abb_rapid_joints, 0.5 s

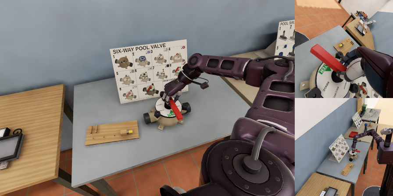R joints 75 85 -96 88 129 -61 -87, 382 -394 962, 0 -1 -100, 31 95 0, 17, tips 13 24 104, 20 53 105, 5 53 105, -9 36 47, -18 35 43. Torso joints 743. Base. Camera 113 -52 1462, 53 -40 -75, -61 -79 0
MoveAbsJ [74.8,85.5,-96.3,87.6,129.4,-60.7,-87.5], vmax, fine, tool0;
g_MoveTo 16.6;
Set_thumb [13.4,23.8,104.4];
Set_index [20.4,52.9,105.5];
Set_middle [4.9,53.1,104.9];
Set_ring [-8.7,35.8,46.7];
Set_little [-18.2,34.9,42.9];
Set_torso [743.3];
Set_base [0.0,0.0,0.0];

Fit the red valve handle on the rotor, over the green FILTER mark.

MoveAbsJ [73.5,84.6,-96.7,86.6,130.2,-59.4,-88.9], vmax, fine, tool0;
g_MoveTo 1.7;
Set_thumb [15.9,46.3,96.3];
Set_index [17.8,41.1,101.6];
Set_middle [5.0,43.7,101.5];
Set_ring [-8.8,36.0,46.3];
Set_little [-17.9,34.9,42.9];
Set_base [0.1,-0.1,0.0];
